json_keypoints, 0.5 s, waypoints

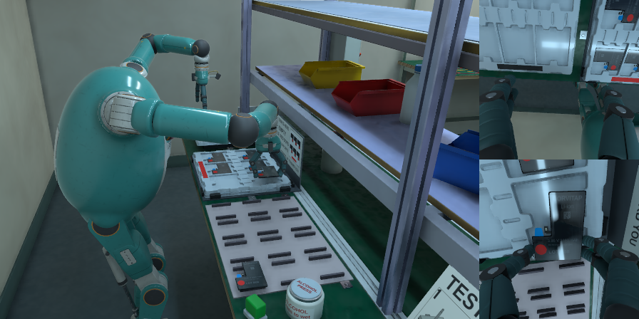R 495 -120 66, 4 -2 -100, 99 -9 4, 71, tips 0 -46 146, 12 42 146, -12 41 146. L 323 318 211, 0 1 -100, 0 -100 -1, 126, tips 0 76 146, 12 -74 147, -12 -74 147. Base. Camera 75 -1392 709, 22 89 -40, 97 -23 1
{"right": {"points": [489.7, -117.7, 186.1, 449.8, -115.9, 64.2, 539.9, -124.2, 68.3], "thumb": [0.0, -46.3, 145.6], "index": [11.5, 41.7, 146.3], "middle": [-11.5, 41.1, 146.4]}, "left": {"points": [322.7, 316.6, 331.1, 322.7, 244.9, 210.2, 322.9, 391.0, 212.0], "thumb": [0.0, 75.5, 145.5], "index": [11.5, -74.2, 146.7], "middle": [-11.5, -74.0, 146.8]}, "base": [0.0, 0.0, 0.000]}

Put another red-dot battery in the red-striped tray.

{"right": {"points": [481.8, -97.0, 177.5, 456.4, -106.8, 54.6, 532.0, -107.1, 62.5], "thumb": [0.0, -36.4, 145.3], "index": [11.5, 34.0, 145.7], "middle": [-11.5, 33.4, 145.7]}, "left": {"points": [322.5, 316.4, 330.7, 322.5, 244.7, 209.9, 322.7, 390.8, 211.5], "thumb": [0.0, 75.4, 145.6], "index": [11.5, -74.1, 146.8], "middle": [-11.5, -73.5, 146.6]}, "base": [0.0, 0.1, 0.000]}
